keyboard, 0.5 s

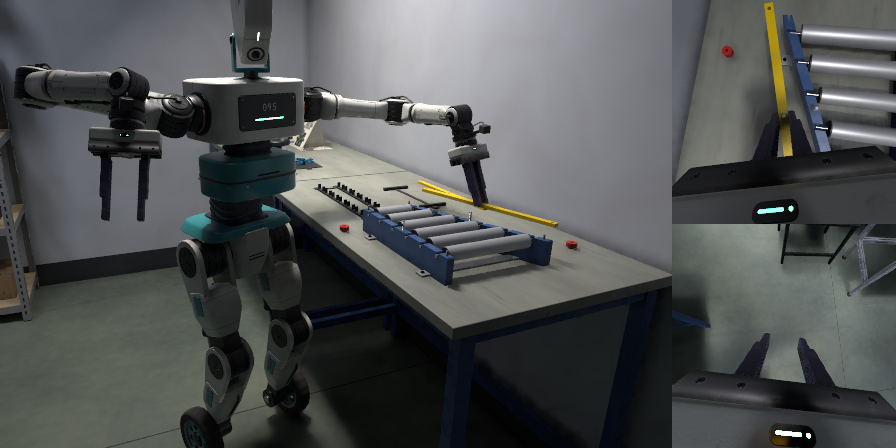R -409 306 951, 2 91 -42, -98 -7 -19, 52. L 430 410 1448, 26 91 -31, -77 0 -63, 18. Base. Camera 523, 0 32 95, 100 -1 0

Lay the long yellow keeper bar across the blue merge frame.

L> a43 r18 s42 q6 x9
